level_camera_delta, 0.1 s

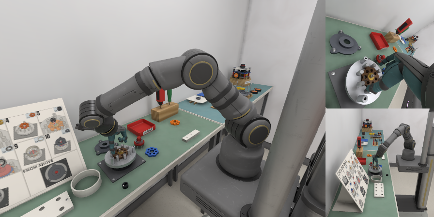R -175 369 495, 0 100 0, 38 0 93, 45, tips 13 0 104, 13 78 105, 6 37 62. Base. Camera 453, -1 39 92, 100 1 0

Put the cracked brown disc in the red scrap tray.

R500517500500500500500t500500500i500500500m500500500 B500500500
